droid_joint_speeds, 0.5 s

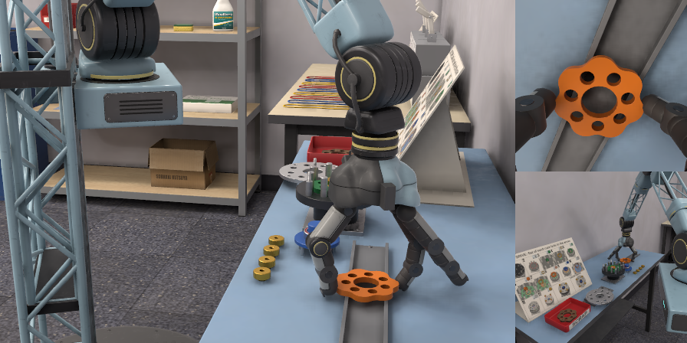R joints 69 45 6 98 -6 37 -56, 360 -630 26, 0 0 -100, 100 -7 0, 81, tips 0 -55 176, 30 119 162, 0 49 178, -30 117 163. Torso joints 484. Camera 20 -1410 426, 22 93 -28, 97 -23 0

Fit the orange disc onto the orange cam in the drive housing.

[0.01, -0.13, 0.01, 0.00, 0.02, 0.13, 0.00, 0.56, 0.000, 0.006, 0.000, 0.000, -0.024, 0.016, 0.000, -0.003, -0.001, 0.000, -0.011, 0.007, 0.000]
